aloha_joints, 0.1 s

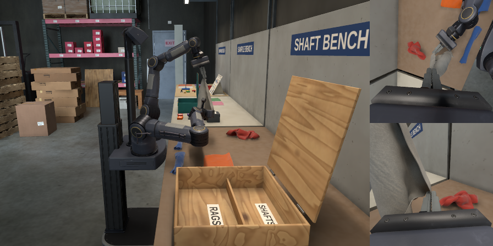R joints 24 85 81 116 27 -39 -116, 484 152 989, 54 83 -14, 84 -55 0, 2. L joints -44 10 -14 64 -23 99 -62, 431 163 1231, 29 0 -96, -95 -11 -29, 2. Torso joints 435. Base. Camera 287 -1751 1374, 1 97 -23, 100 -1 -1
[-0.764, 0.182, -0.253, 1.115, -0.403, 1.734, -1.090, 0.01, 0.419, 1.479, 1.414, 2.020, 0.477, -0.673, -2.032, 0.02, 0.435, 0.000, 0.000, 0.000]

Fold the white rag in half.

[-0.765, 0.179, -0.252, 1.116, -0.404, 1.736, -1.087, 0.01, 0.424, 1.463, 1.410, 2.020, 0.493, -0.657, -2.040, 0.01, 0.435, 0.000, 0.000, 0.000]
